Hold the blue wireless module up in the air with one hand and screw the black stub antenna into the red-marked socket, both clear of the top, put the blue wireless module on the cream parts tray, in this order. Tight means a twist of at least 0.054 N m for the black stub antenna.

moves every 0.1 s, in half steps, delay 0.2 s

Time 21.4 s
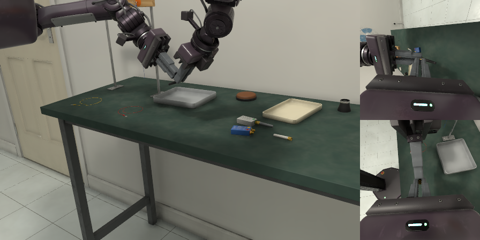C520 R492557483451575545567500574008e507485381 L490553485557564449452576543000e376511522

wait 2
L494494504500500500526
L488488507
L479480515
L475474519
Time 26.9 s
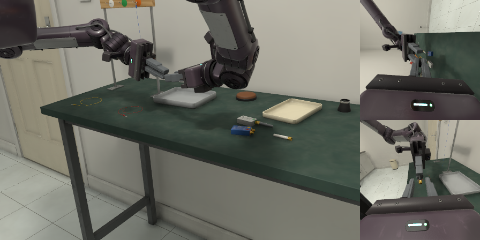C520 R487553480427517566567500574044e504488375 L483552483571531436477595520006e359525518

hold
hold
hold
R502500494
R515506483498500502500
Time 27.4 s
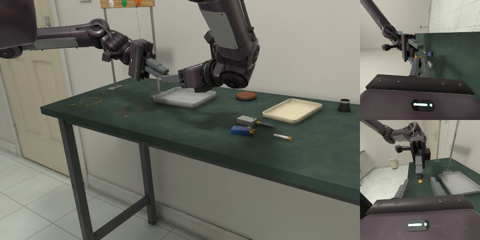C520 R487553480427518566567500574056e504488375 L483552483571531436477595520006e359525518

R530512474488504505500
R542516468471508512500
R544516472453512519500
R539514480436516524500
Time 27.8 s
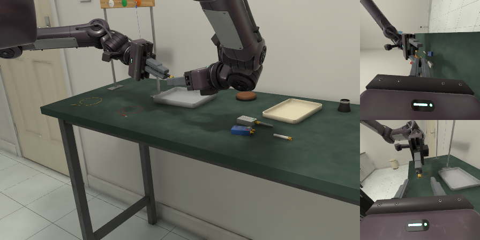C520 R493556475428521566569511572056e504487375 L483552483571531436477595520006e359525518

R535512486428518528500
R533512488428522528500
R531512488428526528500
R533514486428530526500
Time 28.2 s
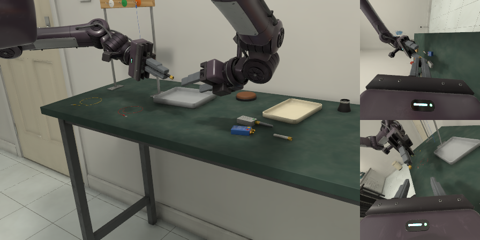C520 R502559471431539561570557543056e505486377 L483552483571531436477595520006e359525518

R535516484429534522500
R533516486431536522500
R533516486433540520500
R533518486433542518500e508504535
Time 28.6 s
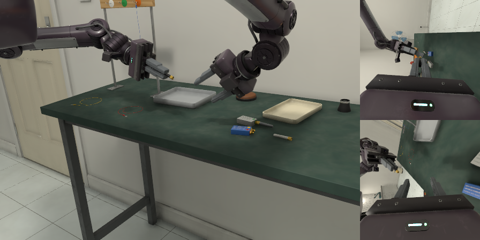C520 R511563468436557552560579488056e507488381 L483552483571531436477595520006e359525518

R535520486435546516500e506508534
R535520486437550512500e510502533
R533522484437552510500e510494533
R537520486441554509500e510490537
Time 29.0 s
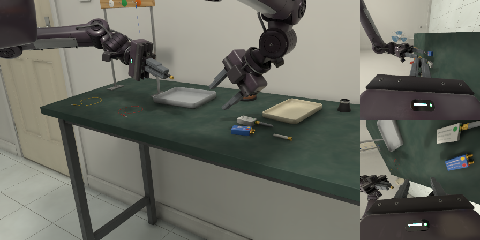C520 R519568465444572540536565433056e508489387 L483552483571531436477595520006e359525518

R537522486444558507500e510490537
R537522486446560503500e506496532
R535526484448560501500e502508534
R531530484452556499500e504512542
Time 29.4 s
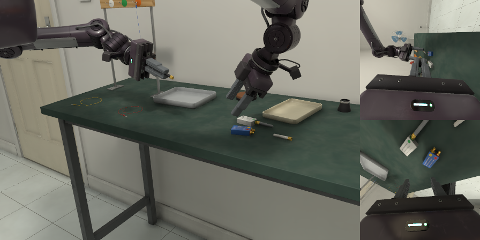C520 R528573462455585528496529404056e510486393 L483552483571531436477595520006e359525518

R525530489462544498500
R512524493478528499500
R504516496490514499500
hold
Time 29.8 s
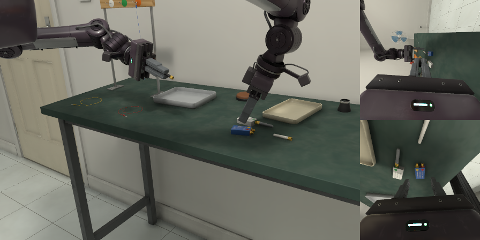C520 R534579460462591517464502407056e511489400 L483552483571531436477595520006e359525518

R496500498
R496498498
hold
hold
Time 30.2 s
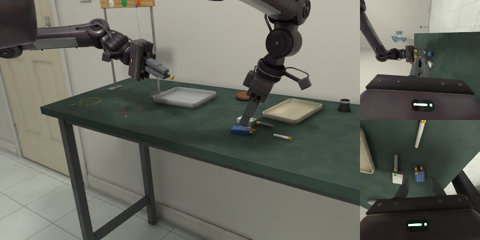C520 R534580459462591516462500408056e511489401 L483552483571531436477595520006e359525518

hold
R496508500498500500490
R496518502
R496528502500498500500
R496530500
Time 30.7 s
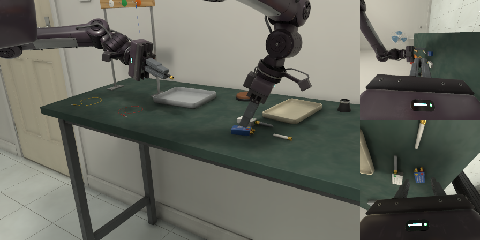C520 R534583460462591515462499408050e510490403 L483552483571531436477595520006e359525518

R494522500
R496512500
hold
hold
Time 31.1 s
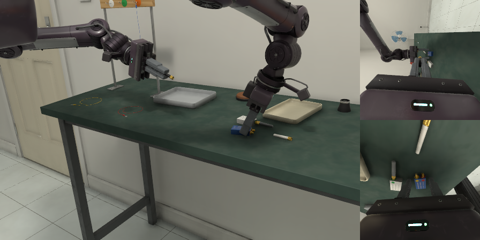C520 R534588460462591515463500407046e510493405 L483552483571531436477595520006e359525518

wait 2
R496498498500500500460
R496498498500500500460
R496498500500500500460
hold
R496498500500500498460
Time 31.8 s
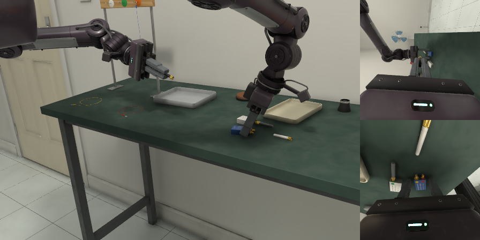C520 R534588460462591515463500407041e510493405 L483552483571531436477595520006e359525518

hold
R496494498
R496482498500498500500 L496498500492496508500
R494464500502494498500 L496498500479492519500
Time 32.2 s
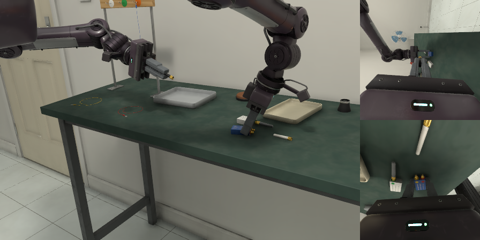C520 R534588460462591515463500407029e510493405 L483552483571531436477595520006e359525518

R484452501506478492500 L498498498464486532500
R476448503511460489500 L496498498453480543500
R466458504515442483500 L496498498445476549500
R459470508517430479500 L498498500443474551500
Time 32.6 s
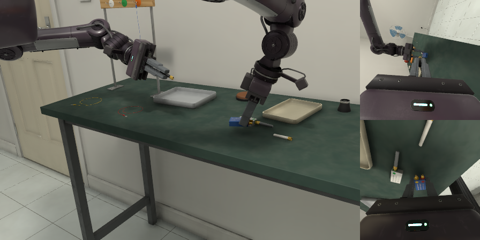C520 R532579460465593513479506402029e511488399 L483552483570531436455589493006e360527516

R457476510517424479500 L498498500443474551500
R459478508517422481500 L496498500443476551500
R459478508515422481500e502484494 L496500500441476553500e518516473
R459476508511422481500 L498498498441476553500
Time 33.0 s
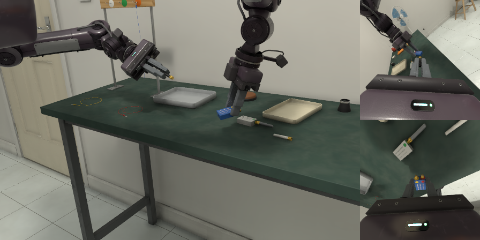C520 R523574462474596508536518409029e510485393 L483552483571531436432553449006e361531511

R457476510509422482500 L498498498443476551500
R457476508509420484500 L498496500443474551500
R457476508507420484500e505480514 L496498498441474553500
R459476508503420484500e507466522 L496498498443476553500
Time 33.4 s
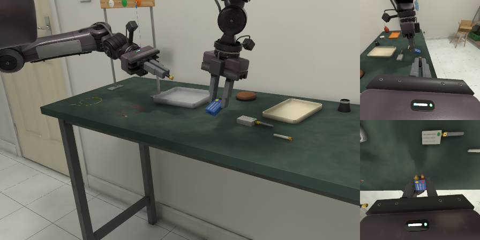C520 R515569464484599503584516448029e511482393 L483552483571531436434496425006e363534505

R459476510501420486500e506462528 L498498500443476551500
R459476508499420488500e506466530 L498500500441474551500
R459476508499420488500e504466536 L496500498441474553500e509506488
R457476508495420490500e502456542 L496498498443476553500e517504483
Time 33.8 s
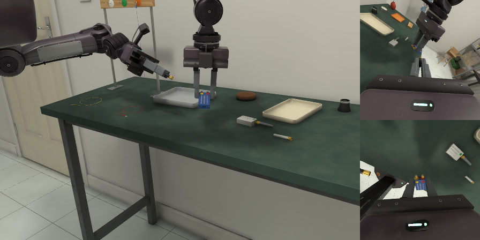C520 R506564466494600498600506507029e512474398 L483552483571530436462440429006e366536500

R457474510493422490500e501450550 L498496500443476551500
R459476510492426492500e497452552 L498500498441476551500e511500491
R461478514494444494500e495462546 L498498500443476551500
R463482520496464496500e493472544 L496498500447478547500e506498498
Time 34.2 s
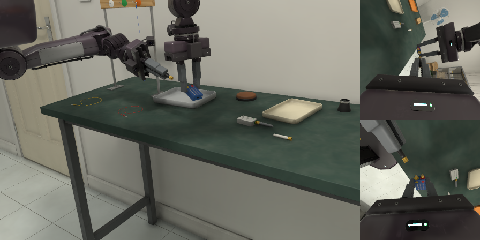C520 R498559468504600493578501562029e512464407 L483552483571530436504408461006e368537496

R471486518498484498500e494478538 L496498498460482536500e502496506
R479490513500496500500e495484526 L498498500475488525500e497496512
R490494507 L498496500487494511500
hold
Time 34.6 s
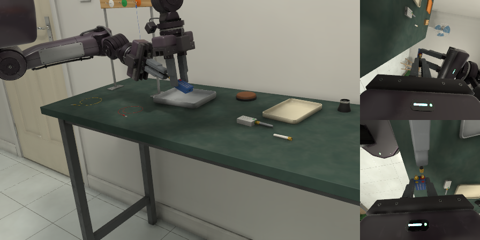C520 R492556472508599493567500574029e511459414 L483552483571531436534406493006e368537497

hold
hold
R496498500
hold
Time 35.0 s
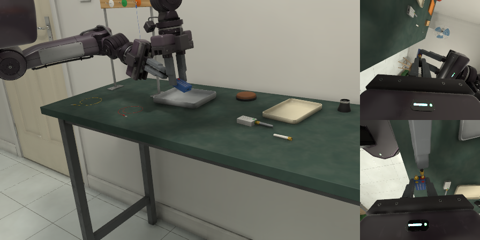C520 R492556473507599493567500574029e511459414 L483552483571531436536407495006e368537497

hold
hold
L498500498
L500500498
L500500496
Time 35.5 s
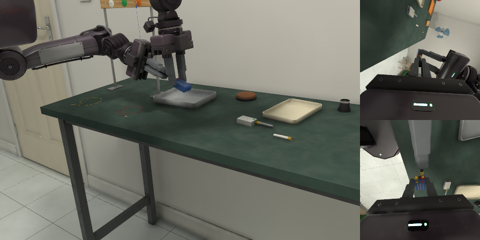C520 R491556473507599493567500574029e511459415 L483552483571531436536407495006e368537497

L500500496
L500500496
L502500496
hold
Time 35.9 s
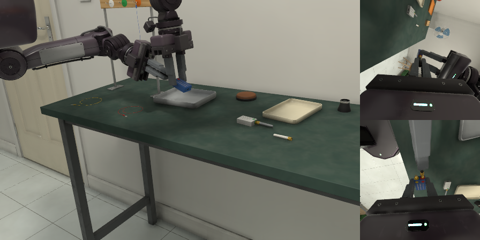C520 R491556473507599493567500574029e511459415 L484552482571531436536407495006e368537496

L500500496
hold
hold
L498498498
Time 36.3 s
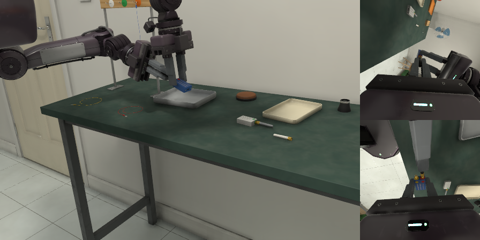C520 R492556472508599493567500574029e511459415 L485553482570531436536407494006e369537496

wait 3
L498498498532514472500
L498498498563528444500
L498498498574532432500
L498498498574532432500
L498498498574532432500
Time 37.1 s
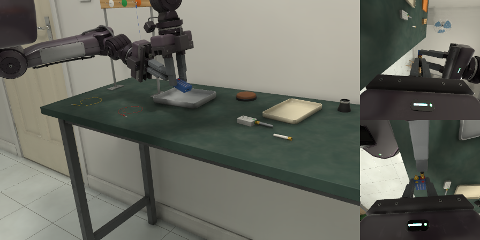C520 R492556472507599493567500574029e511459415 L485553482570531436507407463006e367536500

L498498498576532432500
L498500498576532432500
L498500498574532432500
L498500500574532432500
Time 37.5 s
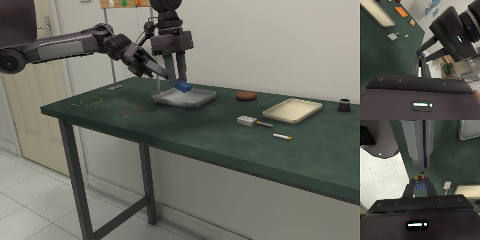C520 R492556473508599493567500574029e511459415 L485553482570531436453452426006e364533507

L498498500576532432500
L498498500576530432500
L498498498574530432500
L498500498574532434500
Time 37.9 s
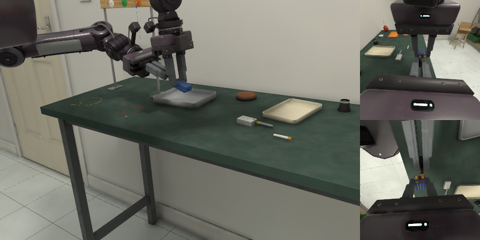C520 R492556473508599493567500574029e511459415 L485553482570531436429527435006e362529513

L500498500576532434500
L500498500576532432500
R494496498500498500500 L500498500574532432500
L498498498574532432500
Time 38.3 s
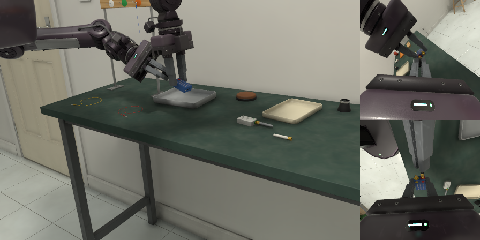C520 R492556473508599493568500574029e511459415 L485553482570531436448584484006e361523520

L498498500576530432500
L500498500576530432500
R496498500 L500498500574532432500
L500498500574532432500
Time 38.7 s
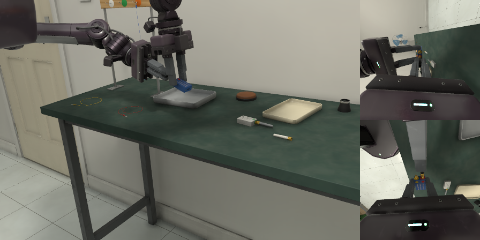C520 R492556473508599493567500574029e511459415 L485553482570531436500590543006e360517525

L500498498574532432500
L500496498576532432500
L500496498576532432500
L498496498574532432500
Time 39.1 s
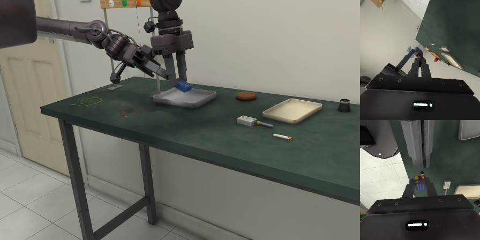C520 R492556473508599493567500574029e511459415 L485553482570531436551540576006e361509529

L498498498574532432500
L500498498574532432500
L500496498574532432500
L500496496576532432500e535440510
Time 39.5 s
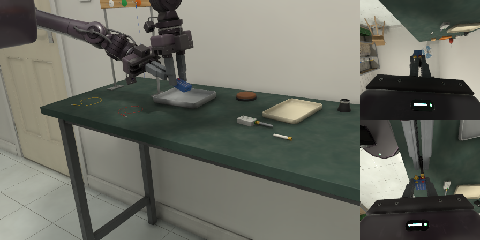C520 R492556473508599493567500574029e511459415 L485553482571531436571465562006e363502532

L498496496570530438500e550422507
L496496500542520462500
L494496502515508487500
hold
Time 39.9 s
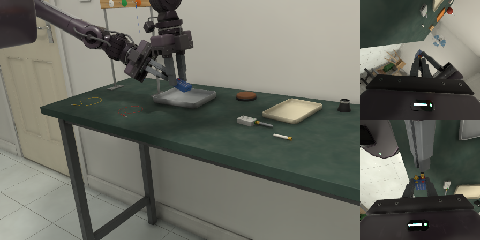C520 R491556473508599493567500574029e511459415 L485553482571531436550415515006e370489534

hold
hold
hold
L496498500500500500511
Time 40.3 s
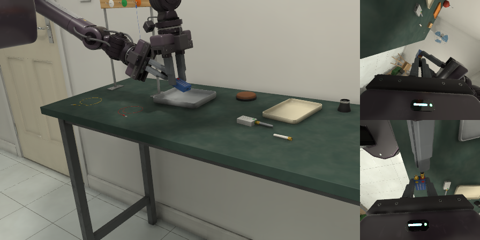C520 R491556473507599493567500574029e511459415 L484553482571531436548413511006e370489534

hold
hold
hold
hold
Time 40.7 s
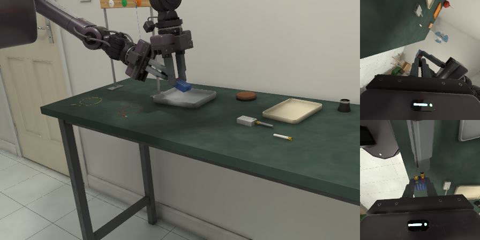C520 R491556473507599493567500574029e511459415 L484553482571531436548413511011e370489534

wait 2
L498498496
L500500494494498504500
L500500496468486528500
L498498500443474553500
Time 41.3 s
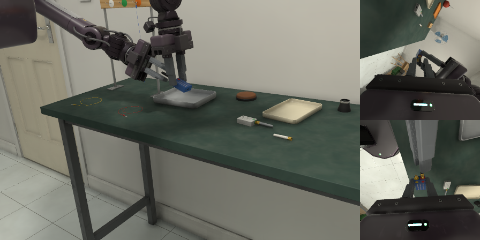C520 R491556473508599493567500574029e511459415 L484552482571531436549413512017e370489534

L496496500430470562500
L496498500426470564500
L498500500426468566500
L498500500428468566500
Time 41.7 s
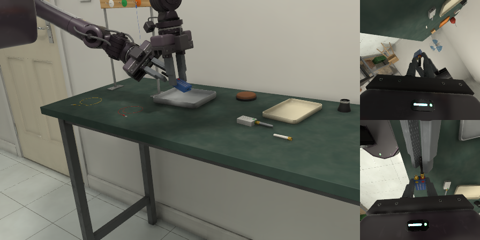C520 R491556473507599493567500574029e511459415 L485552482571531436569452554017e366496534

L496498498428470566500
L496498500428470564500
L498498500428468564500
L498498500428468566500
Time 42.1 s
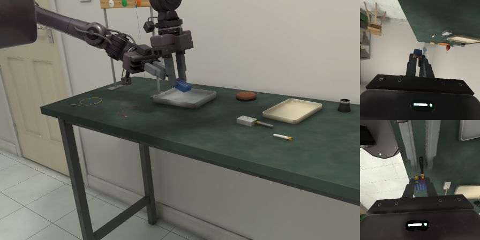C520 R491556473507599493567500574029e511459415 L485553482570531436559525577017e363504532

L498498500428468566500
L498498500428468564500
L496498498428468564500
L496498498428470566500e501524484
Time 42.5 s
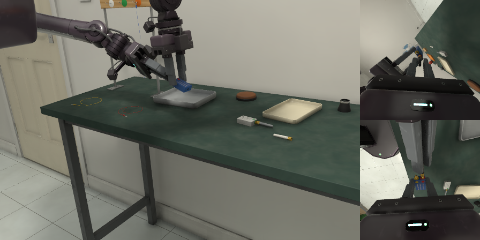C520 R491556473507599493567500574029e511459415 L485553482571531436514583555017e361511528

L496498498426470566500
L498498500426468564500
L498500500428468564500
L498498500428468566500
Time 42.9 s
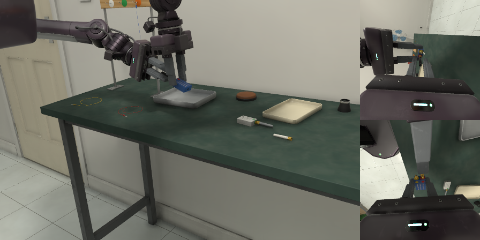C520 R491556473507599493567500574029e511459415 L485553482570531436460592500017e360518524

L498498498428470566500
L498498498428470564500
L496498500428468564500
L496498500426468566500
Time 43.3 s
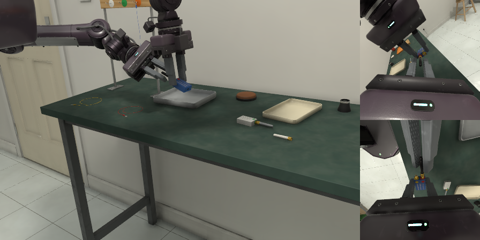C520 R491556473508599493567500574029e511459415 L485553482570531436430547446017e361524519

L498498498426470566500
L498498498428470564500
L498498500428468564500
L496498500428468566500
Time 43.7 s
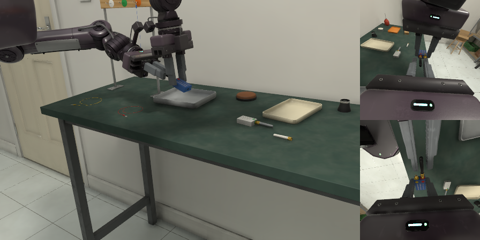C520 R491556473508599493567500574029e511459415 L485552482570531436441474423017e362529512

L496498498428470566500
L498498498426470564500
L498500500426468564500
L496500500428468566500e513508479
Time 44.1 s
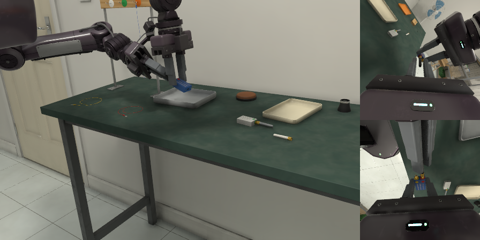C520 R491556473508599493567500574029e511459415 L485553482570531436487417445017e364533506

L496498498428470564500
L496498498428470564500
L498498498426468566500
L498498500432470560500
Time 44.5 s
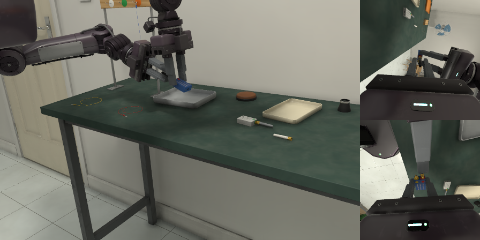C520 R491556473508599493567500574029e511459415 L485553482571531436540408500017e367536500

L498498500460482536500
L496498498485494513500
L496498500
hold
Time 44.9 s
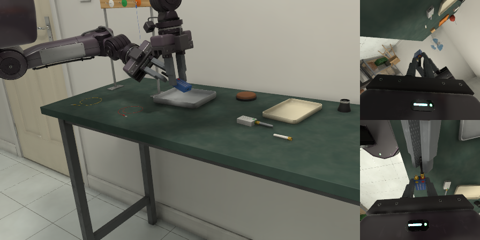C520 R492556473507599493567500574029e511459415 L485553482571531436565436541017e368537496

hold
hold
L498498500500500500483
hold
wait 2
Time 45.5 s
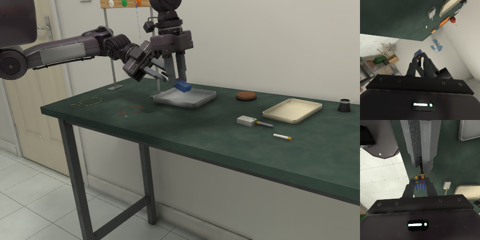C520 R491556473508599493567500574029e511459415 L485553482571531436565436541017e369537497

hold
hold
L498498498517508483500
L498498498547520457500
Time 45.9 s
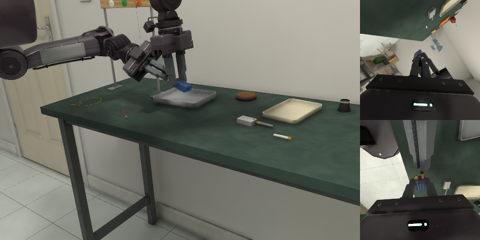C520 R492556473508599493567500574029e511459415 L485553482570531436565436541006e369537497

L496498500566528440500
L496498500572530436500
L498498500574532434500
L498498498574532434500
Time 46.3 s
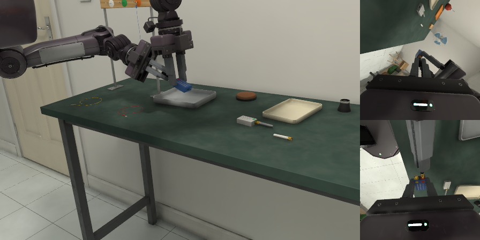C520 R491556473508599493567500574029e511459415 L485553482571531436542409503006e366536501

L498498498574530434500
L496498500572530434500
L496498500572532434500
L498498500574532434500
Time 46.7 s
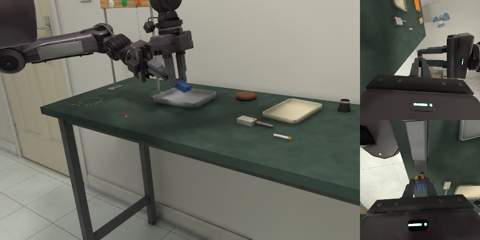C520 R492556473508599493567500574029e511459415 L485553482571531436489416447006e364533507

L498498500574530434500
L496498500572530436500
L496498500572530434500
L498498500574530434500e496470534
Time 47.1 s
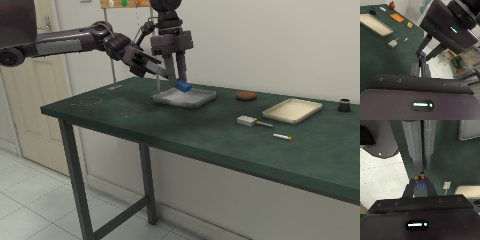C520 R492556473508599493567500574029e511459415 L485553482571531436443472423006e362528514

L498498500574532434500
L498498500574532434500
L498500500572530434500
L496498500572530434500
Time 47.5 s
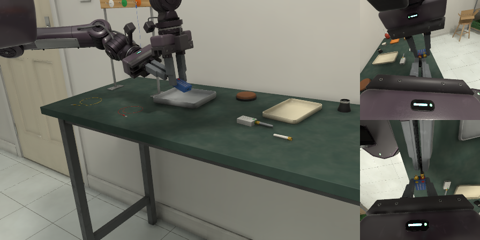C520 R492556473508599493567500574029e511459415 L485553482570531436430544444006e361522520

L498498500574530434500
L498498500574530434500
L498498500572530434500
L498498500572530436500
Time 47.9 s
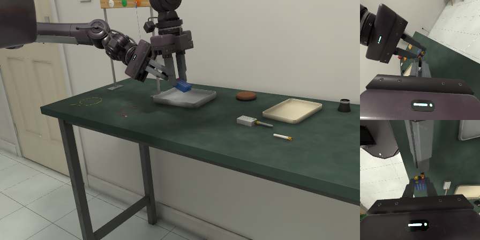C520 R492556473508599493567500574029e511459415 L485553482570531436459591498006e360516525

L498498500574530434500
L498498500574532434500
L498498500572532434500
L498496500572530434500
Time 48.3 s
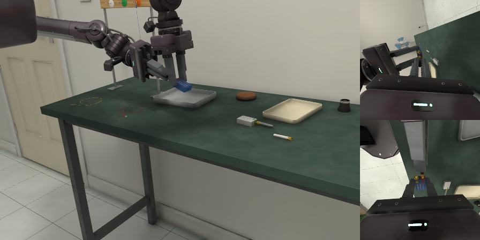C520 R492556473508599493567500574029e511459415 L485553482571531436511584553006e361509529

L498496500572530434500
L498496500572532434500
L498498500572532434500
L498498498572532434500
